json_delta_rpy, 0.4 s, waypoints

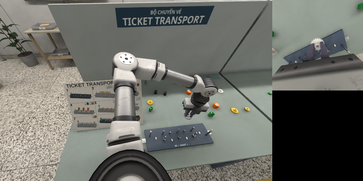R 539 -355 923, 0 -1 -100, -26 -97 1, 19. Base. Camera 250 -10 1470, 69 -9 -72, -12 -99 0

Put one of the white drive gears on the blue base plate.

{"arm": {"position": {"x": -66.1, "y": 73.4, "z": -11.9}, "rotation": {"roll": 0.7, "pitch": 0.1, "yaw": 14.9}, "grip": 0.00}, "base": {"forward": -0.1, "left": 0.0, "turn_left": 0.0}}
